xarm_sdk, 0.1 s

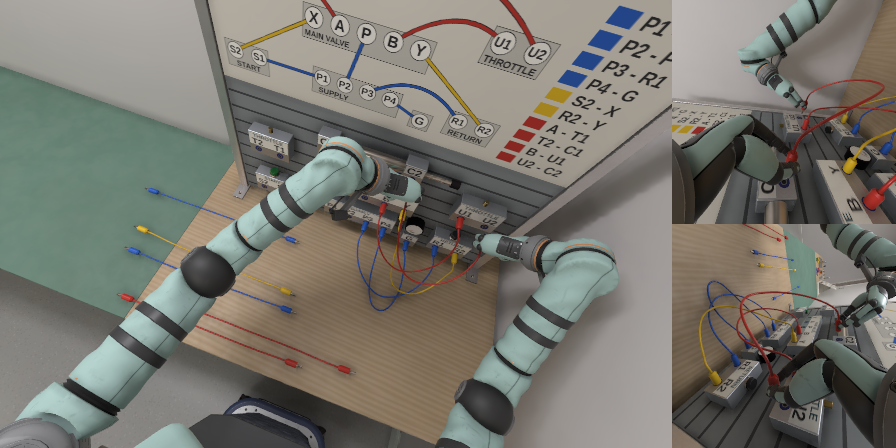R 675 -298 236, 57 -4 -82, 0 100 -5, 3, tips 15 28 104, 13 49 106, 5 38 54. L 674 -103 307, 58 -20 -79, -1 97 -25, 2, tips 13 -29 104, 13 -51 106, 5 -37 54. Base. Camera 265 -37 809, 50 8 -86, 33 -94 11
right.set_servo_cartesian([675.4, -298.3, 236.3, -176.6, 34.7, -177.9])
right.set_gripper_position(31)
right.move_thumb(14.6, 28.0, 104.5)
right.move_index(13.1, 49.5, 105.5)
right.move_middle(5.5, 37.7, 54.4)
left.set_servo_cartesian([674.4, -103.2, 306.8, -162.6, 33.7, -169.5])
left.set_gripper_position(25)
left.move_thumb(13.3, -28.8, 104.0)
left.move_index(13.3, -50.7, 105.8)
left.move_middle(5.5, -36.9, 54.5)
base.move(0.0, 0.0, 0.0)

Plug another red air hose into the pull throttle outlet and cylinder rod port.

right.set_servo_cartesian([674.6, -297.2, 236.2, -176.6, 34.6, -177.9])
right.set_gripper_position(0)
right.move_thumb(14.5, 33.8, 103.0)
right.move_index(14.1, 44.1, 104.5)
right.move_middle(5.5, 37.8, 54.6)
left.set_servo_cartesian([673.7, -102.1, 306.9, -162.6, 33.7, -169.5])
left.set_gripper_position(0)
left.move_thumb(13.6, -34.7, 102.2)
left.move_index(14.2, -44.7, 104.3)
left.move_middle(5.5, -36.9, 54.6)
base.move(0.2, 0.0, 0.0)
